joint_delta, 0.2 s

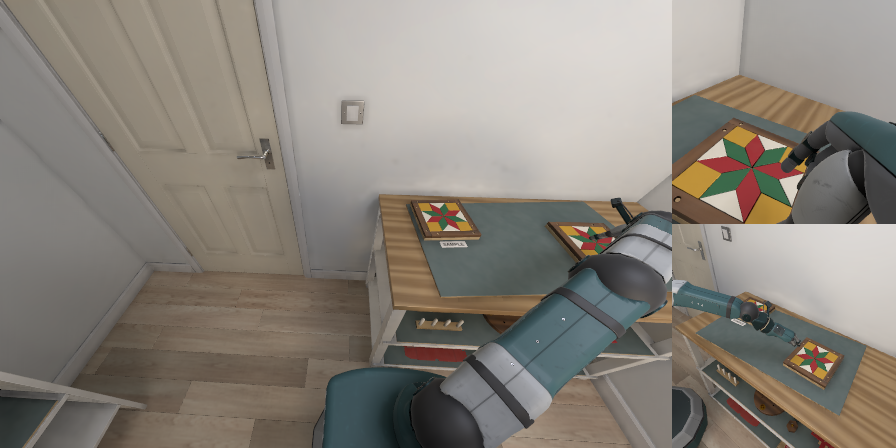R joints 56 58 46 27 40, 548 -668 140, 49 -4 -87, 4 -100 7, 40, tips 15 9 124, 15 84 125, 6 43 74. Torso joints 546. Base. Camera 21 177 680, 71 4 -71, 6 -100 0

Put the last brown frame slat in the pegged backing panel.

R529453549562414499t500500499i500500500m500500499 B500500500
